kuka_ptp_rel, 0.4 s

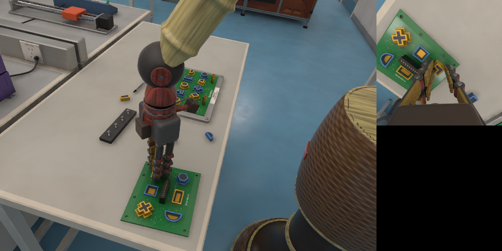R joints -30 32 32 86 0 30 -30, 537 292 29, 0 0 -100, 86 -51 0, 28. Torso joints 261. Camera 335 660 531, 27 -71 -65, -90 -43 11

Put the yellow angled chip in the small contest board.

PTP_REL {A1 -0.03, A2 -0.51, A3 -0.06, A4 0.32, A5 -0.01, A6 0.22, A7 0.04}
GRIP(30.0)
